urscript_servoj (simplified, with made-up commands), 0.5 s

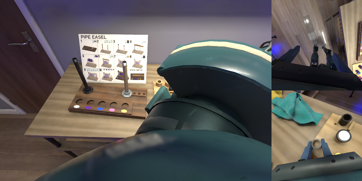R joints 97 119 -146 61 -95 73 -38, -143 -690 33, -60 13 -79, 21 98 0, 29. L joints 105 49 -85 118 -74 99 -110, 376 180 337, 0 0 -100, 0 -100 0, 110. Torso joints 496. Base. Head -56 48. Camera 73 -65 582, 37 -55 -74, -83 -56 0
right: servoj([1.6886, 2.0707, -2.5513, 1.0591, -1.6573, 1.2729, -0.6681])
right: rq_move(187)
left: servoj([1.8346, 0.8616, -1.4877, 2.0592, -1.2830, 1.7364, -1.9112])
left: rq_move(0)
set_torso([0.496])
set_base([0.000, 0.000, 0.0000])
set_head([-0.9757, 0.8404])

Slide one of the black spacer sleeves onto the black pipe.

right: servoj([1.5183, 2.1024, -2.3766, 1.1685, -1.6578, 1.3041, -0.6562])
right: rq_move(255)
left: servoj([1.8342, 0.8630, -1.4877, 2.0596, -1.2832, 1.7362, -1.9122])
set_base([0.000, 0.000, -0.0002])
